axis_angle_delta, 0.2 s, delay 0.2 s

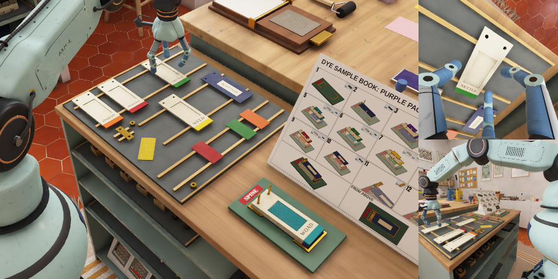R 616 264 48, 0 0 -100, 100 0 0, 71, tips 0 -62 147, 30 17 147, -30 17 147. Base. Camera -174 -638 880, 53 48 -70, 70 -72 3

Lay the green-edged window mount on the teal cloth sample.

position: 0.0 -0.2 -0.7; rotation: 0.61 -0.77 0.16 0.2; gripper: 7.1; thumb: 0.0 0.0 0.0; index: 0.0 0.0 0.0; middle: 0.0 0.0 0.0
base: 0.0 0.0 0.0
